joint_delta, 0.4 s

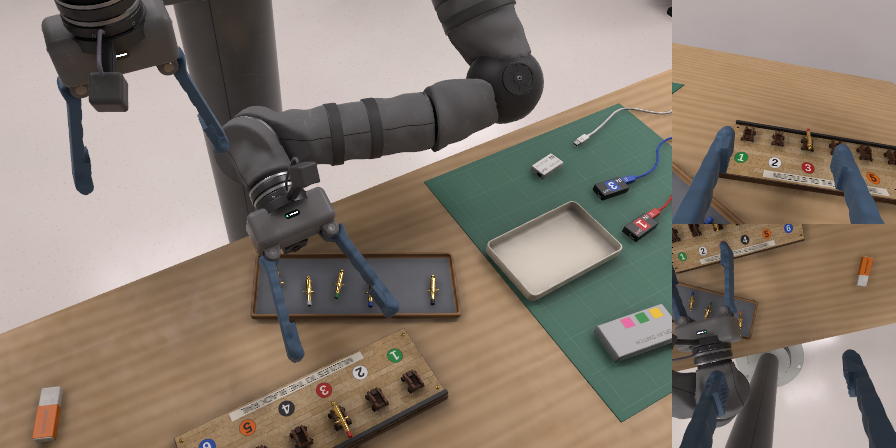R joints 94 38 -80 123 -123 123 -145, 400 -115 249, 0 0 -100, 16 -99 0, 124. L joints 49 18 -92 111 28 -133 -35, 542 49 73, 91 22 -34, 24 -97 0, 106. Camera 880 -40 697, -61 15 -78, 25 97 -1

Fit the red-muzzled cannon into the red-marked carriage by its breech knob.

L501500501499500502500518
